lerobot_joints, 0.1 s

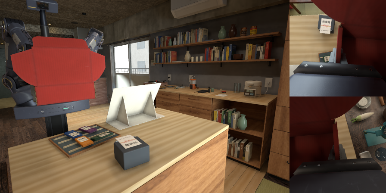R joints -43 41 -32 88 -12 33 24, 600 -74 1079, 50 0 -87, 1 -100 0, 9. L joints -5 32 12 91 -50 42 43, 599 146 1079, 49 0 -87, 1 -100 0, 9. Torso joints 579. Base. Camera 1398 -37 1206, -84 51 -19, 52 85 -2
{"right_j1.pos": -42.8, "right_j2.pos": 40.5, "right_j3.pos": -32.4, "right_j4.pos": 88.3, "right_j5.pos": -12.3, "right_j6.pos": 33.1, "right_j7.pos": 24.2, "right_grip.pos": 8, "left_j1.pos": -5.1, "left_j2.pos": 32.2, "left_j3.pos": 12.0, "left_j4.pos": 91.5, "left_j5.pos": -49.9, "left_j6.pos": 41.6, "left_j7.pos": 43.3, "left_grip.pos": 8, "t1.pos": 578.6, "forward.pos": 0.0, "left.pos": 0.0, "turn_left.pos": 0.0}

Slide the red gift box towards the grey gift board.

{"right_j1.pos": -35.3, "right_j2.pos": 46.9, "right_j3.pos": -29.0, "right_j4.pos": 82.0, "right_j5.pos": -10.2, "right_j6.pos": 31.1, "right_j7.pos": 20.8, "right_grip.pos": 1, "left_j1.pos": -6.0, "left_j2.pos": 40.5, "left_j3.pos": 9.8, "left_j4.pos": 85.2, "left_j5.pos": -52.6, "left_j6.pos": 38.5, "left_j7.pos": 44.8, "left_grip.pos": 1, "t1.pos": 578.7, "forward.pos": 0.0, "left.pos": 0.0, "turn_left.pos": 0.0}
